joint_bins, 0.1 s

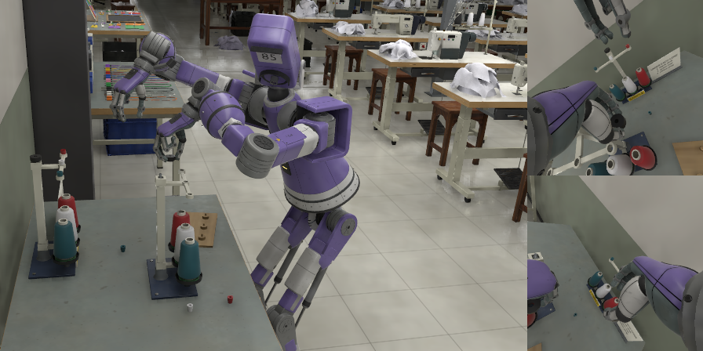R joints 137 41 -78 100 82 -87 48, 540 -110 442, 0 0 -100, 98 20 0, 44, tips 15 17 124, 24 76 126, 6 76 125, -10 40 66. L joints 114 27 -67 120 63 -101 71, 464 3 340, 0 -1 -100, -98 22 0, 22, tips 15 -26 124, 24 -63 125, 6 -62 125, -10 -43 56. Torso joints 426. Base. Camera 1189 1596 985, -52 -77 -37, -84 53 6

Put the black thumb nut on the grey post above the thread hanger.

128 128 128 128 128 128 128 119 128 128 128 128 128 128 128 128 128 128 128 128 130 134 130 122 128 125 127 19 128 128 128 128 128 128 128 128 128 128 128 128 128 128 128 128
